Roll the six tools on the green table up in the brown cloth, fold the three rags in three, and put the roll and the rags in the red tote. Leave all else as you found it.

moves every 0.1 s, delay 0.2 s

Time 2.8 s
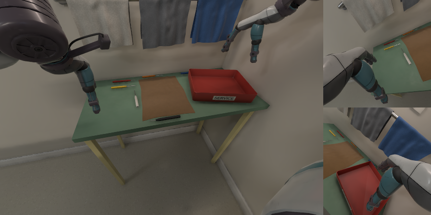C544 R588547390500600501453499588119t521486652i530630654m506630655e633447269 L443563333500600499547499412119t522514652i530370654m506370654e360526247 E471544

hold
E501490
E505465
E509432
E513404
E515391
E514399
E510427
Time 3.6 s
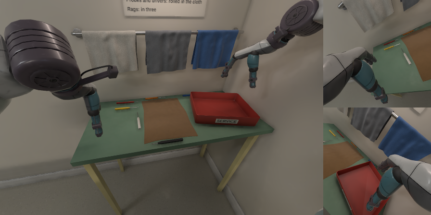C528 R593553384500600501456499590119t521486652i530630654m506630655e634453262 L447569332500600499544499410119t522514652i530370654m506370654e360532250 E473528

hold
hold
hold
hold
hold
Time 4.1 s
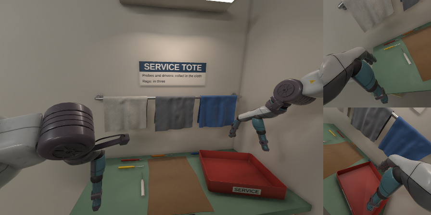C510 R600559379500600501460499592119t521486652i530630654m506630655e635459255 L451576333500600499540499408119t522514652i530370654m506370654e361538255 E476510

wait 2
B500501498
B501505494
B502511487
B502516480
B503521474
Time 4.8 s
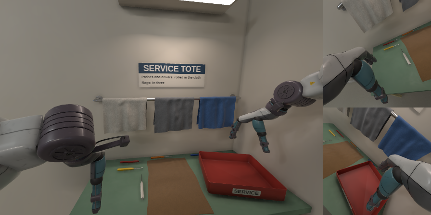C510 R600560379500600501460500592119t521486652i530630654m506630655e635459255 L451576333500600499540499408119t522514652i530370654m506370654e361538255 E476510

B504525468
B505529463
B506533459
B506535457
B507537454
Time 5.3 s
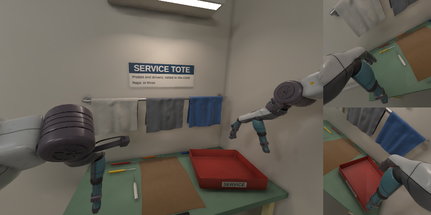C510 R600559379500600501460499592119t521486652i530630654m506630655e635460255 L451576333500600499540499408119t522514652i530370654m506370654e361538255 E476510

B507538452
B507538452
B507537453
B507536455
B506534457
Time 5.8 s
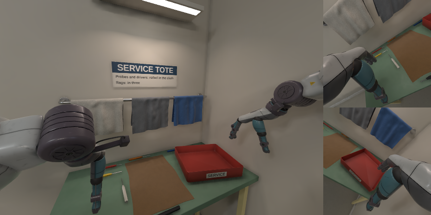C510 R600559379500600501460499592119t521486652i530630654m506630655e635460255 L451576333500600499540499408119t522514652i530370654m506370654e361538255 E476510

B505531460
B505528465
B504524470
B503519476
B502514482
